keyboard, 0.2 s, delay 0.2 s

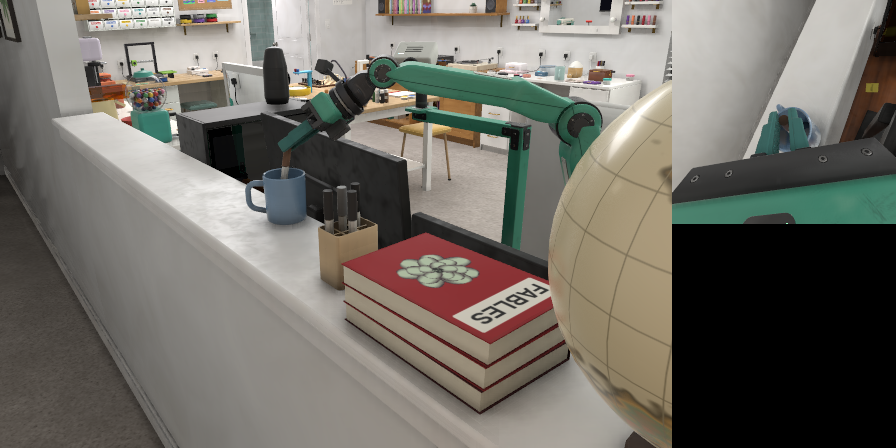R -98 247 1024, -81 59 9, 32 29 90, 13. Camera 389, -1 37 93, 100 4 0

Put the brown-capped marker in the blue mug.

> z37
